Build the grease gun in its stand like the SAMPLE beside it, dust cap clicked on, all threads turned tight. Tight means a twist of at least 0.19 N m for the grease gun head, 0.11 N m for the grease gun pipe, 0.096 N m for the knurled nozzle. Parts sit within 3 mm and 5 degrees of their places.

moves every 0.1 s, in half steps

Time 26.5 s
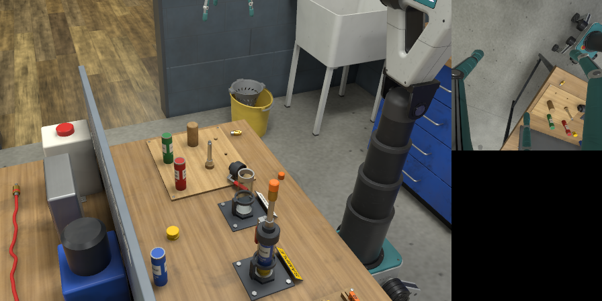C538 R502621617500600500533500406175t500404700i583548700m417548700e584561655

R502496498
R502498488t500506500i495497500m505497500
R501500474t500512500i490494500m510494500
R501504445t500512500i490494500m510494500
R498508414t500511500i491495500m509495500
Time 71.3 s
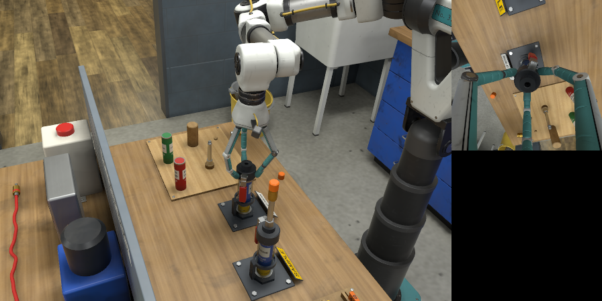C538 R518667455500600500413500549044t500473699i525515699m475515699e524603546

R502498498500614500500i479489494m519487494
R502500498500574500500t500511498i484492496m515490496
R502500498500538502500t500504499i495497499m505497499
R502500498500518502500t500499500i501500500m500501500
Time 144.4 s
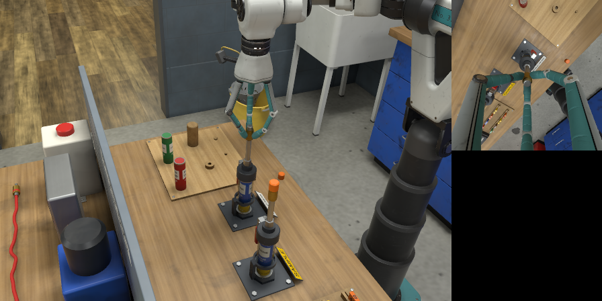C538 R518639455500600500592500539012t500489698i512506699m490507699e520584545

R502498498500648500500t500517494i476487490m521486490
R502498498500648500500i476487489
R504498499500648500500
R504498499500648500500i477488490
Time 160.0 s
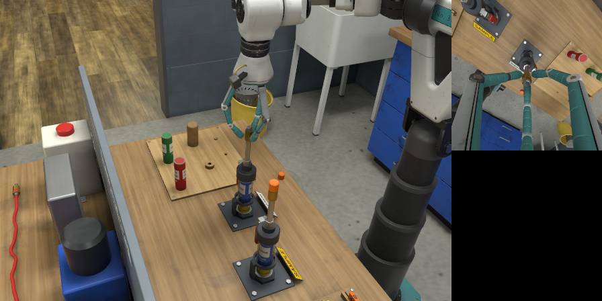C538 R518639455500600500450500587022t500483699i516509699m485510699e520584545

R504496499500474500500t500498500i501501500m498500500
R504496499500428500500t500498500e501492504
R504498499500384500500t500498501
R502498498500358500500i501500501m499500501
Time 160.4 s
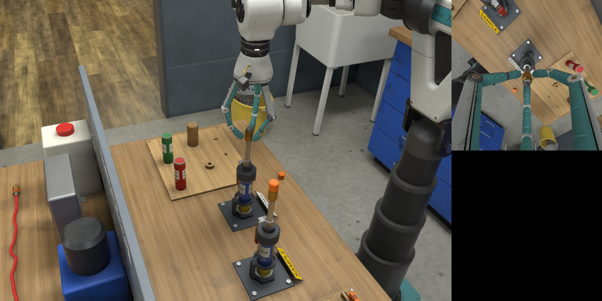C538 R518639455500600500426500567026t500481699i517510699m483510699e520583545

R502498498500348500500
R502498498500346500500t500499500
R504498499500346500500
R504498499500346500500e501498504
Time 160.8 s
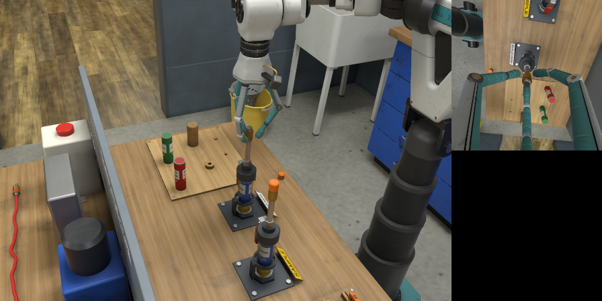C538 R518639455501600500401501488028t500479700i518510700m483510700e520584545

R504498499500346502500
R502498498500346502500
R502498498500346502500
R502498498500346500500
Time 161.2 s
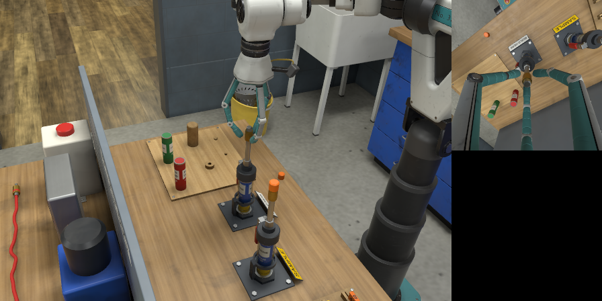C538 R518639455500600500445500417028t500479700i518510700m483510700e520584545

R502498498502344500500e501496506
R504498499502344500500
R504496499500344500500
R504496499500346500500
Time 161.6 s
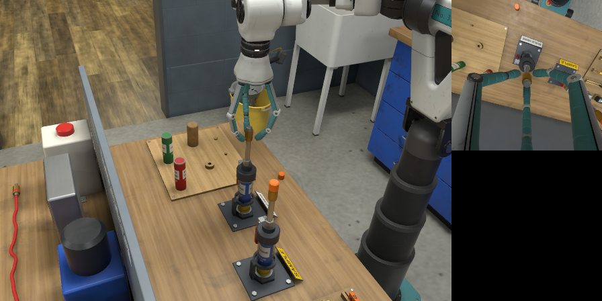C538 R518639455500600500529500404028t500479700i518510700m483510700e520583545

R502496498500346500500
R502498498500346502500
R502498498500346502500
R504498499500346502500e502496509
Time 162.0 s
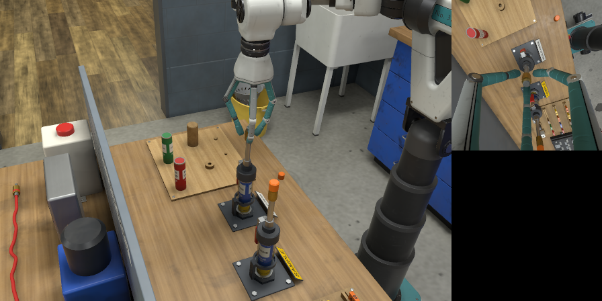C538 R518639455500600500587500451028t500479700i518510700m483510700e520584545

R504498499500346500500
R502498498500346500500
R502498498500370500500t500505500i495497500m505497500
R502498498500414500500
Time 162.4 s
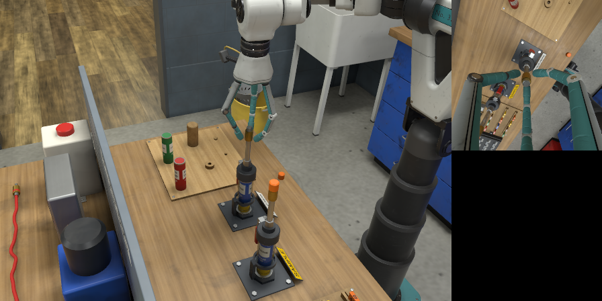C538 R518639455500600500591500543025t500481700i516509700m484509700e520584545

R504498499500456502500t500505500i495497500m505497500
R504498499t500501499i498499499m502499499
Rt500507498i491495497m509495497
R502498498500500500500t500514495i482490492m518490492
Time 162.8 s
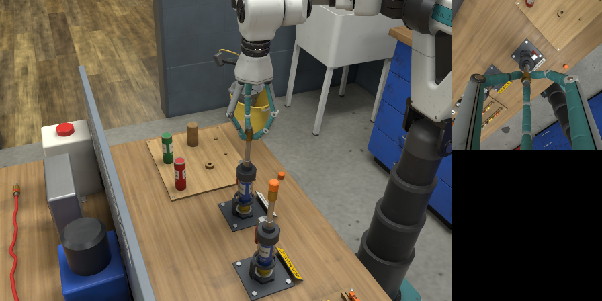C538 R518639455500600500581500559015t500485699i512507699m488507699e520584545

Rt500521492i474485487m526485487
Rt500521492i474485487m527484487
R502498498500508500500
R504498499500546500500
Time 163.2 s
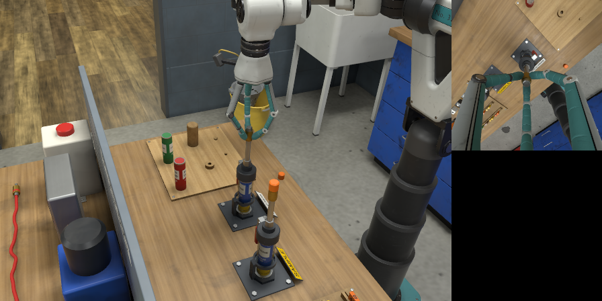C538 R518639455500600500581500558011t500487698i510506698m490506699e520584545

R504498499500592500500
R504498499500626500500i474486488e501496504
R502498498500642500500
R502498498500646500500
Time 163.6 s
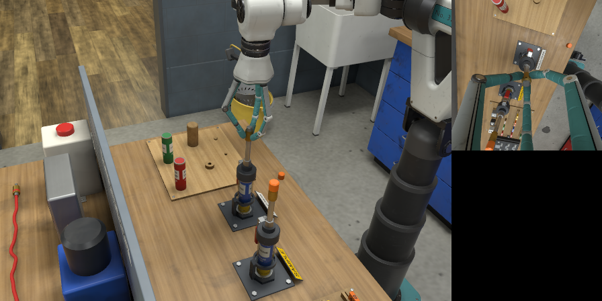C538 R518639455500600500600500504011t500487698i511505698m490506699e520584545

R502498498500646500500
R502498498500646500500
R502498498500646500500
R504498499500648500500i473487488m525484488e502500502
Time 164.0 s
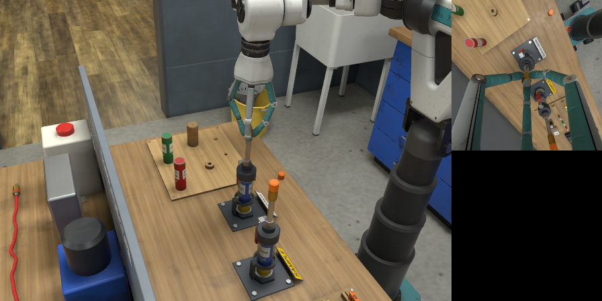C538 R518639455500600500570500429011t500487698i511505699m490506699e520584545

R504498499500648500500
R504498499500648500500
R502498498500648498500
R502498500500648498500e501496504
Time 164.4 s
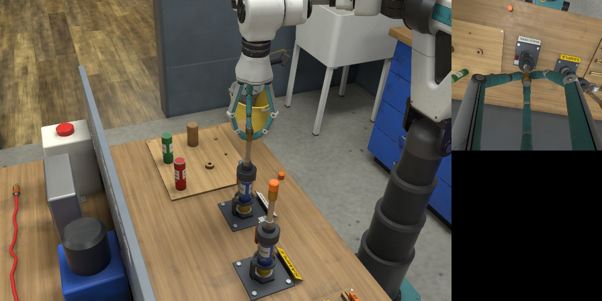C538 R518639455500600500495500400011t500487698i511505699m490506699e520584545

R502498500500648498500
R502498500502648500500
R504498499500644500500
R504498499500632500500
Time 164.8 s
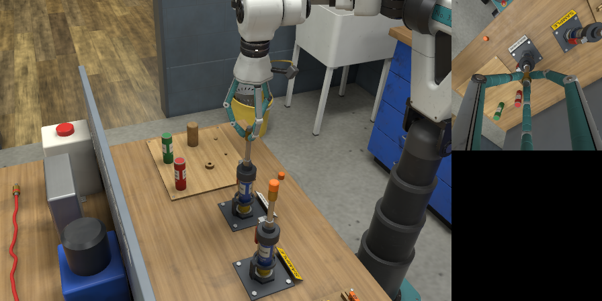C538 R518639455500600500423500437011t500487698i511505699m490506699e520584545

R504498499500616500500
R504498499500596500500
R502498498500580500500
R502498498500566500500i473488488
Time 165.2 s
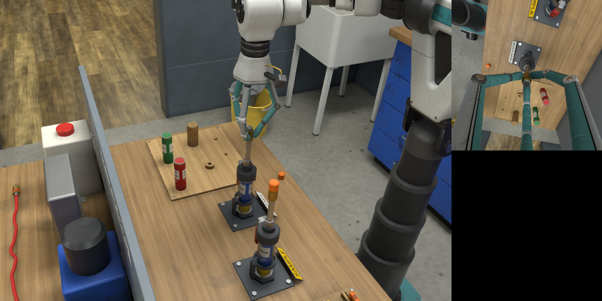C538 R518639455500600500400500491011t500487698i511505699m490506699e520584545

R502498498500556500500e501492504
R504498499500548500500
R504498499500542500500
R504498499500538500500i471490488m523482488
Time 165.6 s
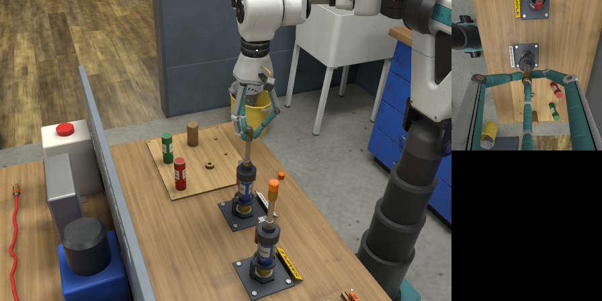C538 R518639455500600500402500520011t500488698i512504699m492508698e520583545

R502498498500534500500
R502498498500530500500
R502498498500528500500i469491487m521480488
R504498499500526500500
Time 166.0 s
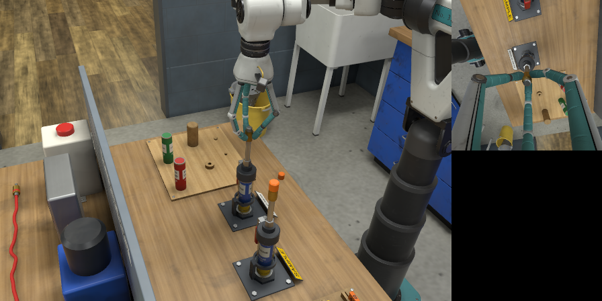C538 R518639455500600500407500538011t500488698i512504699m493508698e520583545

R504498499500524500500
R504498499500522500500i469492487m519479488
R502498498500522500500
R502498498500520500500i468493487m519478489
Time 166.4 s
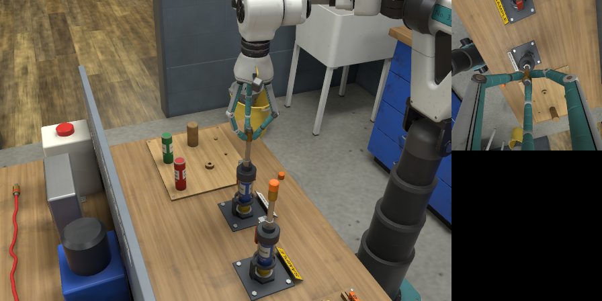C538 R518640456500600500413500549011t500488698i513504699m493508698e520584546

R503498497500520500500
R503498497502518500500
R502498498502514500500t501520492i467494487m518477489
R502498498500510500500
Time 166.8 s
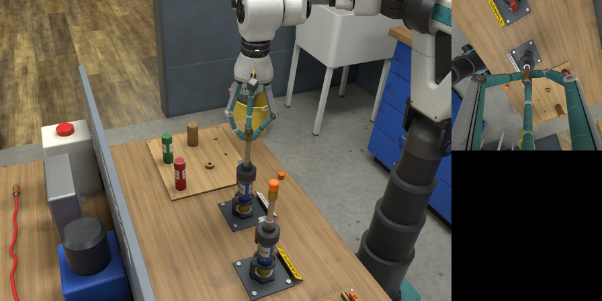C538 R518640455500600500418500558011t500488698i512504699m493508698e520584545

hold
Rt501520493i467495487m518476489
hold
hold
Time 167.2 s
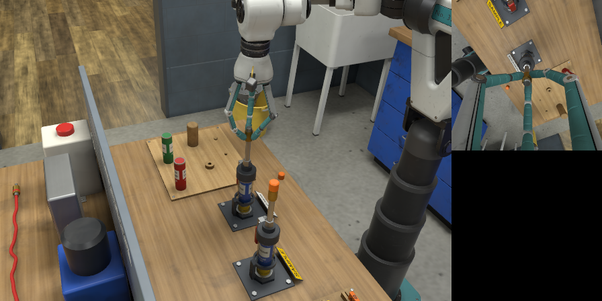C538 R518640455500600499419500559011t500488698i512505699m492508699e520584545

Rt501510496i483496494m510489495
R504496499t500499500i500499500m501500500
Ri501500500m499500500
Rt500499500i501501500m498500500
Rt500499500i500502500m498500500
Rt500498500i501502500m498500500
Rt500496500i503502500m496501500
Rt500497500m497501500
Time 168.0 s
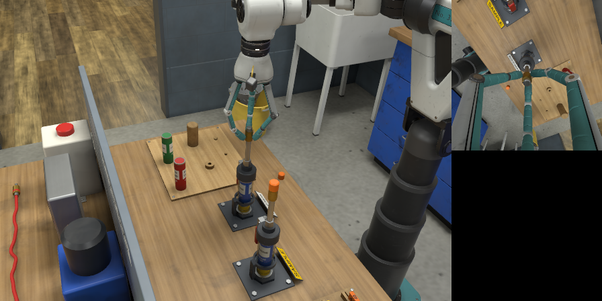C538 R518639455500600500420500560020t500483699i516507699m489510699e520584545

Ri502502500m496501500
Rt500499500i500502500m496500500
Rt500499501i500502500
Rt500499501m498500500
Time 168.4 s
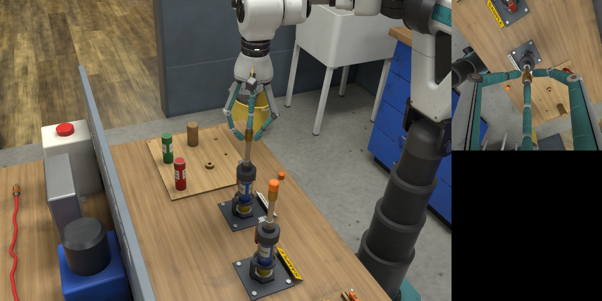C538 R518639455500600500420500560027t500480700i518509699m483510699e520584545

Ri500501500
Rt500499500m499500500
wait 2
R502486498
R502472498502498500500t500497500i503502500m497501500
R498446502502492498500e497452503
R494426509500480498500e501434515
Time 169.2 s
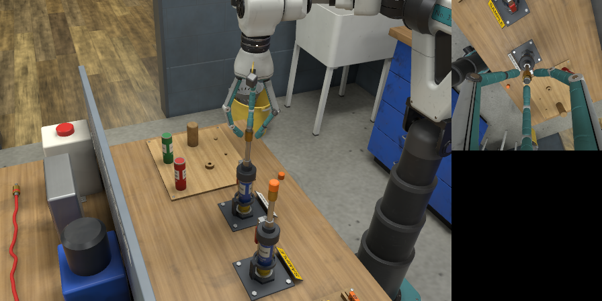C538 R518636456500600500419500559032t500477700i520511699m480511699e520581545

R494420529501458496500e506432530
R498432549502438492500
R514474570502424490500
R530512580502422490500e528492578
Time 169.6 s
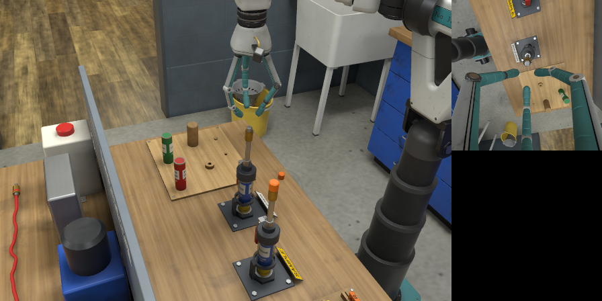C538 R517625462503600501406503533034t500477700i520512699m480511699e521573550

R547556579500430492500e537510588
R556584573500442492500
R560604564499452494500
R557616557501460494500
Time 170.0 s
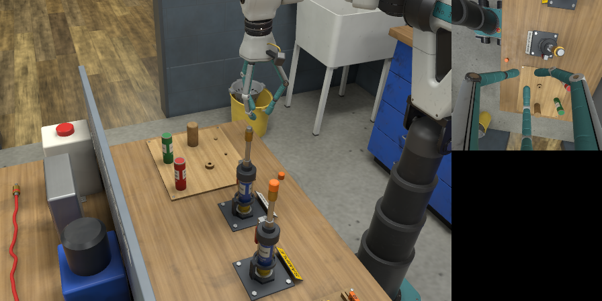C538 R525637475507600503400507497034t500477700i520512699m480511699e527576563

R557620551499466496500
R556622547499470496500
R554624542499472496500
R553626540499474496500
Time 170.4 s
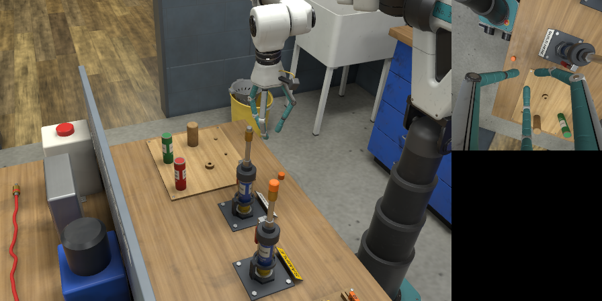C538 R534657483509599504403510479034t500477700i520512699m480511699e532585571

R549630537498476498500
R550630535498478498500
R546628532498480498500
R543620530498480498500
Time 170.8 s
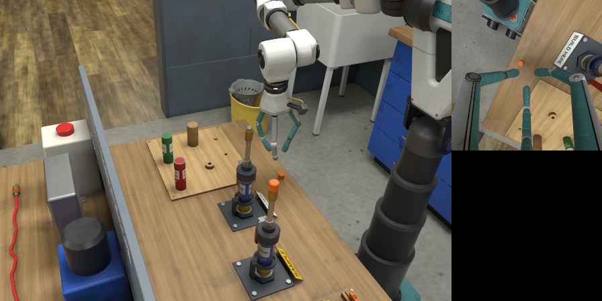C538 R541679489511599505407512466034t500477700i520512699m480511699e538594576

R534596522500484498500
R525570516500490500500
R517538508500494500500
hold
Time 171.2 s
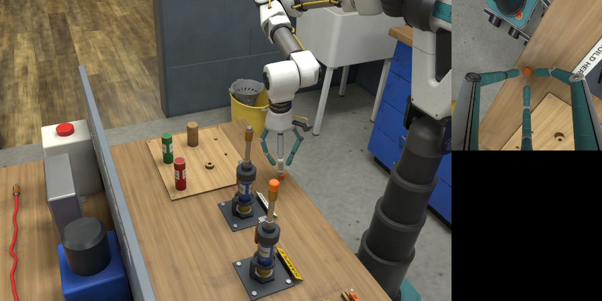C538 R546693493512599505410513459034t500477700i520512699m480511699e541600578

hold
hold
hold
R503506497e504510511
R505516497498500502500e505514505
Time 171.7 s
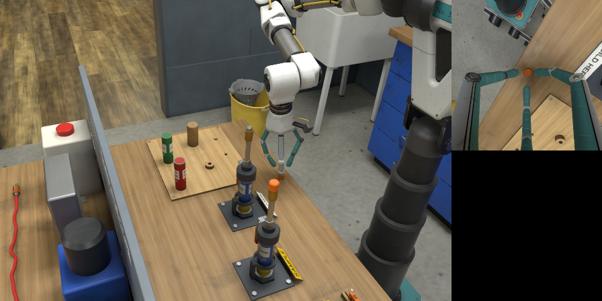C538 R546693493512599505410513459034t500477700i520512699m480511699e541601578

R507530497
R507536497
R507532497
R505524497
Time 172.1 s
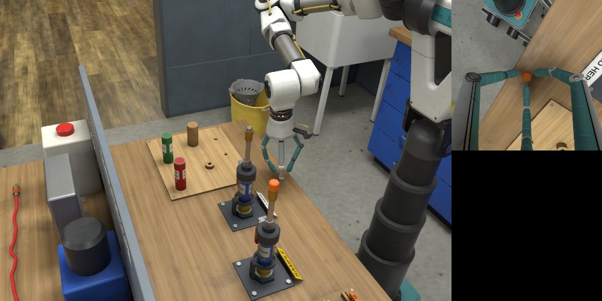C538 R547699492511599504410512459034t500477700i520512699m480511699e541604577

R504512499
hold
hold
hold
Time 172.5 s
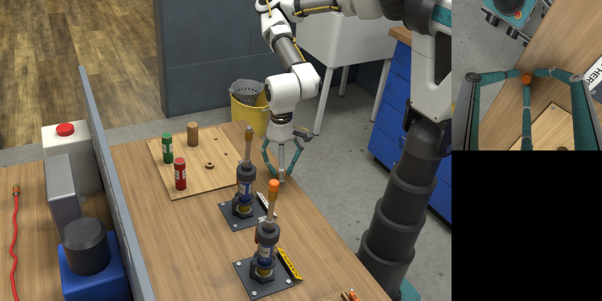C538 R547701492511599504410512459034t500477700i520512699m480511699e542605577

Rt500503500i498499500m502499500
Rt500508500i493496500m507496500
Rt500501500i498499500m501500500
Rt500505498i493496498m507496498
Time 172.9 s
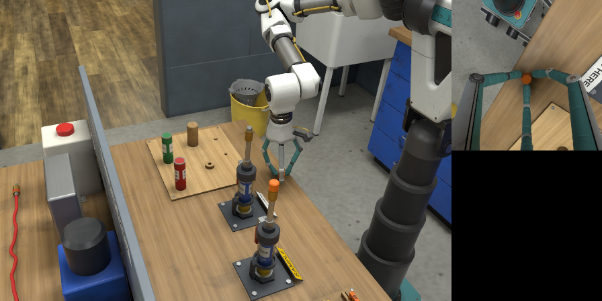C538 R547701492511599504410512459025t500481699i516509699m483510699e542605577

Rt500503500i498499500m501499500
Ri497498501m503498501
Rt500502501i498499501m502499501
Rt500500501i499500500m500501500
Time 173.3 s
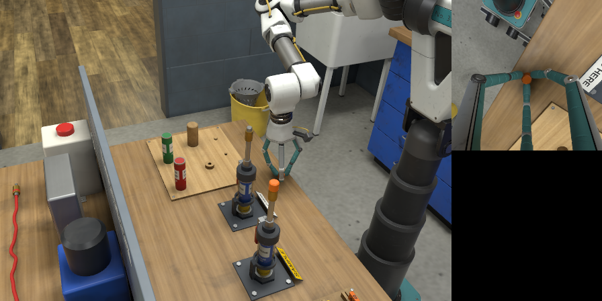C538 R547701492511599504410512459017t500485700i513508700m487508700e542605577

Rt500505499i494496498m506497498
Rt500510496i488493495m511493495
Rt500512495i484491493m515491494
R502490498
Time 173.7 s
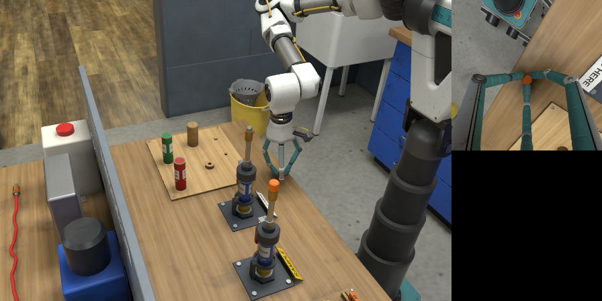C538 R547701492511599504410512459014t500487698i511507699m488507699e542605577

R500478498500502500500
R493452492500504502500
R486426487500508502500
R476398479500512502500
